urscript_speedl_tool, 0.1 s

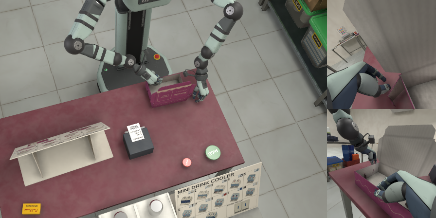R 180 1828 1062, 61 74 30, 53 -9 -84, 0, tips 13 35 104, 17 44 105, 4 42 105, -10 38 101. L 366 1850 965, -29 94 -21, -58 0 81, 2, tips 13 -29 104, 14 -50 105, 5 -37 62, -8 -34 55. Base. Camera 1876, 10 90 44, 99 -11 0

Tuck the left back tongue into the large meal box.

speedl(in_tool([0.000, 0.000, 0.000, 0.00, 0.00, 0.00]), a=5) # right
rq_move(254) # right
set_thumb([0.000, 0.000, 0.000]) # right
set_index([0.000, 0.000, 0.000]) # right
set_middle([0.000, 0.000, 0.000]) # right
set_ring([0.000, 0.000, 0.000]) # right
speedl(in_tool([0.008, 0.043, 0.002, 0.04, 0.25, -0.17]), a=5) # left
rq_move(247) # left
set_thumb([0.000, 0.000, 0.000]) # left
set_index([0.000, 0.000, 0.000]) # left
set_middle([0.000, 0.000, 0.000]) # left
set_ring([0.000, 0.000, 0.000]) # left
set_base([0.000, 0.000, 0.00])
